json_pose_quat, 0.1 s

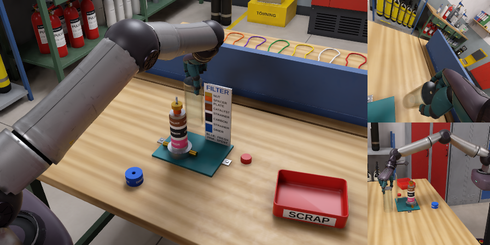R 748 183 144, 0 0 -100, 49 87 0, 35, tips 14 12 124, 15 79 125, 6 45 63, -10 43 56, -22 41 51. Base. Camera -23 -532 762, 58 57 -59, 68 -73 -5
{"arm": {"position": [0.748, 0.183, 0.144], "rotation": [0.000, 0.256, 0.967, 0.000], "gripper": 0.035, "thumb": [0.014, 0.012, 0.124], "index": [0.015, 0.079, 0.125], "middle": [0.006, 0.045, 0.063], "ring": [-0.010, 0.043, 0.056], "little": [-0.022, 0.041, 0.051]}, "base": [0.000, 0.000, 0.000]}

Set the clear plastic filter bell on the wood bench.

{"arm": {"gripper": 0.020, "thumb": [0.015, 0.020, 0.124], "index": [0.016, 0.071, 0.125], "ring": [-0.010, 0.042, 0.056], "little": [-0.021, 0.041, 0.052]}}
